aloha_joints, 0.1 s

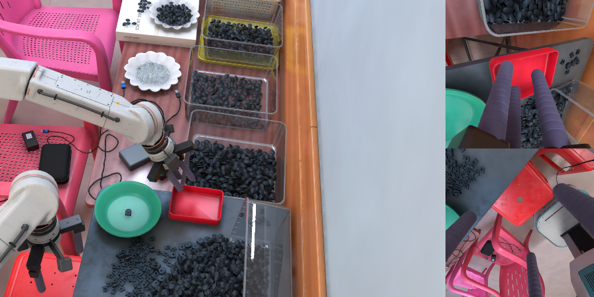R joints 121 16 85 77 75 125 -162, 592 10 173, 0 0 -100, 0 -100 0, 116. L joints 132 18 15 61 -12 -53 -60, 856 332 68, 47 -1 -88, 86 20 46, 32. Torso joints 391. Camera 871 -554 1327, 5 63 -78, 99 6 12
[2.306, 0.315, 0.267, 1.068, -0.211, -0.932, -1.039, 0.27, 2.112, 0.287, 1.480, 1.344, 1.304, 2.175, -2.823, 1.00, 0.391]

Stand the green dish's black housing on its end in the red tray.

[2.330, 0.334, 0.330, 1.087, -0.236, -1.072, -1.235, 0.27, 2.112, 0.287, 1.480, 1.344, 1.304, 2.175, -2.823, 1.00, 0.391]
